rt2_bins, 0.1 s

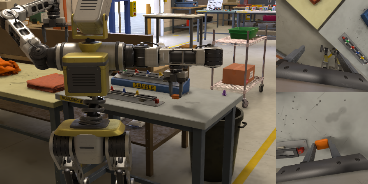R 261 -377 57, 0 0 -100, -39 -92 0, 41. L 448 275 313, 0 0 -100, 0 -100 0, 110. Base. Camera -1485 -315 569, 96 7 -27, 7 -100 -2

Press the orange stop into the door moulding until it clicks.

0 133 146 130 127 128 124 183 128 128 128 128 128 128 0 128 128 128
